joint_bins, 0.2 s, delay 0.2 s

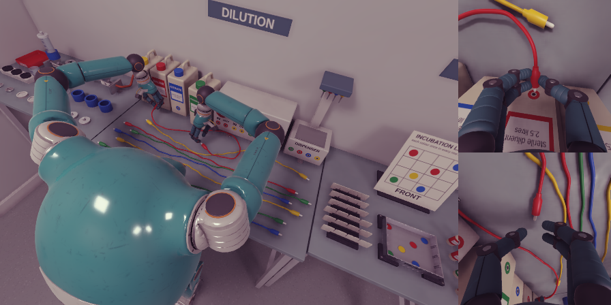R joints 95 26 -74 82 88 -81 -89, 467 60 47, -1 12 -99, -96 27 4, 24, tips 0 -21 145, 12 20 146, -12 20 147. L joints 73 75 -61 87 92 -74 -61, 545 353 59, 16 -12 -98, 0 99 -12, 8, tips 0 14 144, 12 -12 146, -12 -11 146. Torso joints 470. Base. Camera -150 -293 784, 61 20 -76, 41 -91 8

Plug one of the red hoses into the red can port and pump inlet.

128 128 128 128 128 128 128 48 128 128 128 128 128 128 128 128 128 128 128 128 128 128 128 128 0 128 128 128 128 128 128 128 128 128 128 128 128 128
